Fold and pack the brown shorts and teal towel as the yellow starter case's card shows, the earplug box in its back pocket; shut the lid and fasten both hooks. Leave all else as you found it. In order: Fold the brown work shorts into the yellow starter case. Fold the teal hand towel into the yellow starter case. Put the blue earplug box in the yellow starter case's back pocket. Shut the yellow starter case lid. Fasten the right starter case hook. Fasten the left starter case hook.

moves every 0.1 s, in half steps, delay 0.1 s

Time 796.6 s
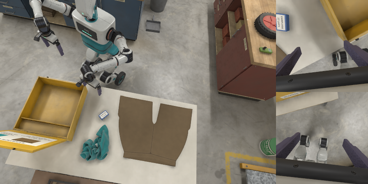C565 R368778456500600500415500553128e341723525 L442801387500600500415500553128e503745430

hold
E510502
E536507
E569513
E597518
E609520
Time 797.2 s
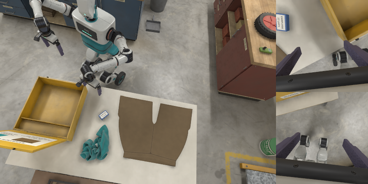C565 R368778456500600500415500553128e341723525 L442801387500600500415500553128e503745430

E602519
E576514
hold
hold
hold
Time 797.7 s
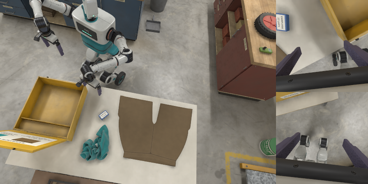C565 R368778456500600500415500553128e341723525 L442801387500600500415500553128e503745430

hold
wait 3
E494503
E473515
E442532
E409551
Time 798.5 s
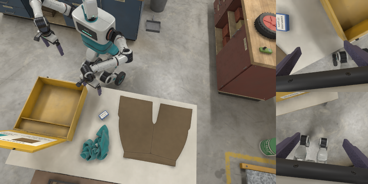C565 R368778456500600500415500553128e341723525 L442801387500600500415500553128e503745430

E383566
E368574
E369574
E383565
E411549
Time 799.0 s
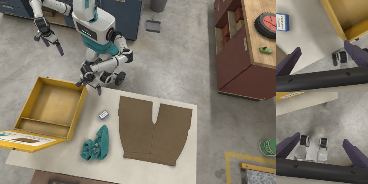C565 R368778456500600500415500553128e341723525 L442801387500600500415500553128e503745430

E447530
hold
hold
hold
hold
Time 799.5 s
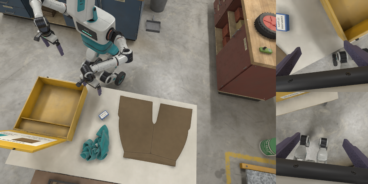C565 R368778456500600500415500553128e341723525 L442801387500600500415500553128e503745430

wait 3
R500492500e500492500 L500492500e500492500
R500476500e500476500 L500476500e500476500
R500462500e500462500 L500462500e500462500
R500452500e502456499 L500452500e498456501
R500448500e503456501 L500448500e498456501
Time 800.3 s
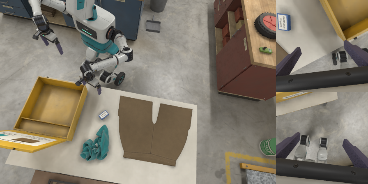C565 R368773456500600500415500553128e341718525 L442796387500600500415500553128e503741430

R500454500e502458499 L500454500e498458501
R500460500e500460500 L500460500e500460500
R500462500e500460500 L500460500e500460500
R500460500e500460500 L500460500e500460500
R500462500e500460500 L500462500e500460500
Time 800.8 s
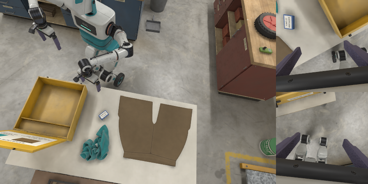C565 R368760456500600500415500553128e341707525 L442784387500600500415500553128e502729430

R500468500e497462499 L500468500e502462499
R500478500e496468500 L500480500e503470498
hold
R500500500 L500500500
hold
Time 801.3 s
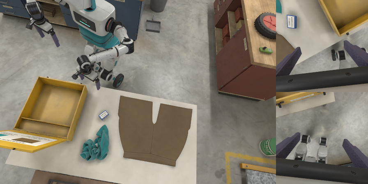C565 R368753456500600500415500553128e341698525 L442777387500600500415500553128e503720429

hold
hold
E494494
E475473
E447443
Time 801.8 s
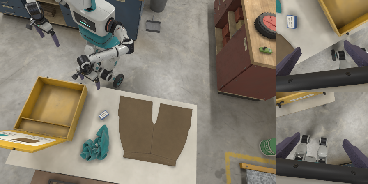C565 R368753456500600500415500553128e341698525 L442777387500600500415500553128e503720429

E423417
E415409
E428423
hold
hold
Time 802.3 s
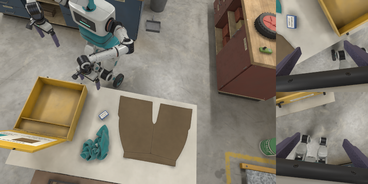C565 R368753456500600500415500553128e341698525 L442777387500600500415500553128e503720429

hold
hold
hold
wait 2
B500500501
B500500505
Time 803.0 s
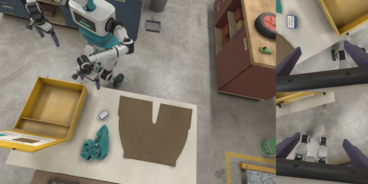C565 R368753456500600500415500553128e341698525 L442777387500600500415500553128e503720429

B500500513
B500500521
R501500498 L503500499 B500500529
L503500500 B500500536
B500500543
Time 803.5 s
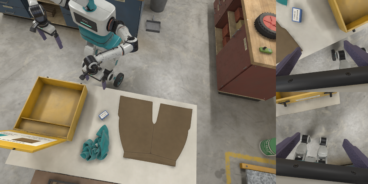C565 R375753451500600500411500546128e342698519 L453777388500600500411500547128e510720434

R503500500 B500500550
L502500501 B500500556
B500500562
B500500566
B500500570
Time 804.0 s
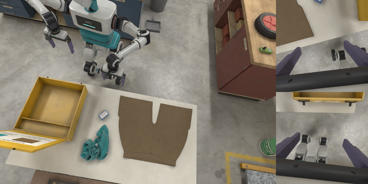C565 R395753439500600500404500526128e348698499 L486777395500600500404500527128e530721450

B500500574
L503500500 B500500577
B500500579
B500500580
B500500581
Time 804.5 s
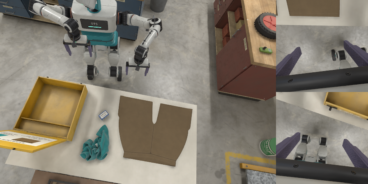C565 R427753430500600500400500497128e364698475 L526777414500600500400500497128e552721480

B500500581
B500500579
B500500577
R500500500 B500500574
B500500571
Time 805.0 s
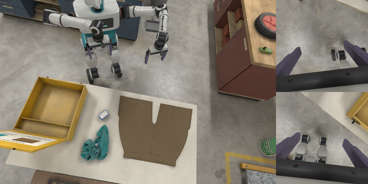C565 R461753432500600500406500467128e388698455 L561777447500600500406500467128e565721517

B500500566
B500500561
L498500498 B500500556
B500500550
B500500544
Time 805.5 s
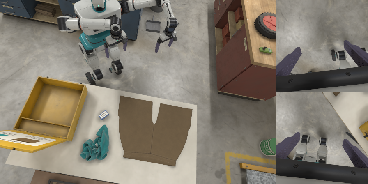C565 R486753440500600500416500445128e411698445 L579777478500600500416500445128e567721549

R498500500 B500500537
B500500529
B500500521
L499498498 B500500513
R499500498 B500500506
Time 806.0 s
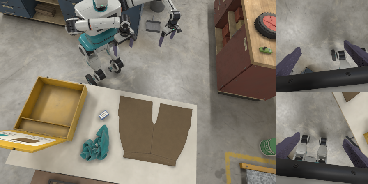C565 R497753446500600500424500436128e423698441 L585777495500600500423500436128e564721566

L499500498 B504500502
B511500501
B520500502
B529500504
B537500506
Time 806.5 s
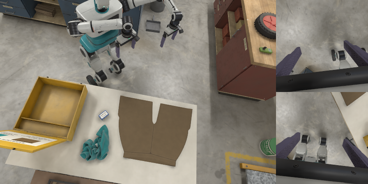C565 R502753442500600500424500435128e427698438 L590776492500600500424500435128e567721564

B544500507
B550501508
B555501508
B560500509
B564500510
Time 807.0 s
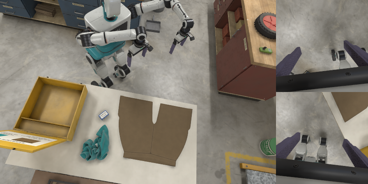C565 R523753423500600500426500433128e447698418 L609776476500600500426500433128e583721548

B566501510
B567501510
B568501510
B567500510
B565500510
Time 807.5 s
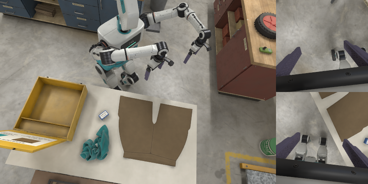C565 R553753398500600500429500430128e476698391 L636776454500600500429500430128e607721526

B562501510
B559501509
B554500508
B547500507
B540500506
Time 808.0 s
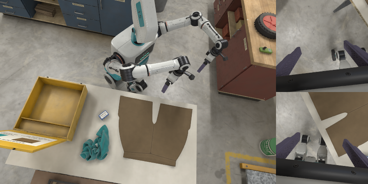C565 R579753377500600500431500427128e504698367 L661777436500600500431500427128e630721506

B533500505
B525500504
B517500502
B509500501
hold
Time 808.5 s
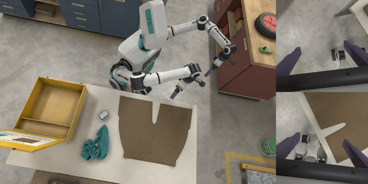C565 R591753369500600500432500426128e518698355 L672777428500600500432500426128e642721497

hold
hold
hold
R501502498500500500460 L501500498500500500460
R499504487498502499460 L495500491500502500460
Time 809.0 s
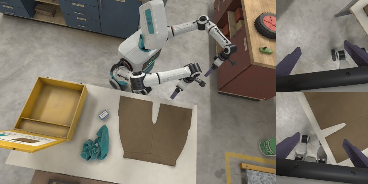C565 R591753369500600500432500426128e519698355 L672777429500600500432500426128e642721496

R497508471497502497460 L490500483500506500460
R494514452495504496500 L484502470500510500460
R493520439493506495460 L480504459500514500460
R493526426493506495463 L477506452500516500463
R493530417492506493500e469514475 L474508446500518500500
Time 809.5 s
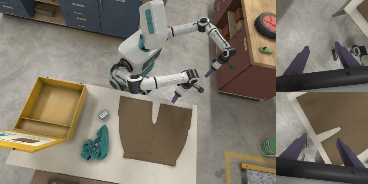C565 R590757357503600496430499429088e515700350 L668777421500600500426500433065e642720491

R494532415490508492500 L474512446500520500500
R493532417490508492500 L474514448500520500500e495498459
R497534419490508492500 L475518449498518499500e495498459
R498536419490508494500 L476520447498518499500e495504459
R498540421490508494500 L475520449500520500500e494508457
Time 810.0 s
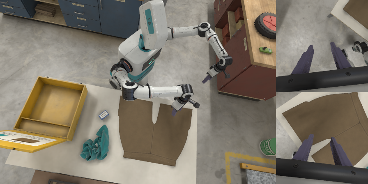C565 R589766333510599487425499434051e507705343 L661781406500600500415500448051e641720479

R499540422490508492500 L475522451500520500500e493508454
R501540425490506492500 L475524451500518500500
R501540425490506492500 L478524452498518499500
R502542425490508492500 L480526455497520501500
R503544428490508492500 L478528454497520501500
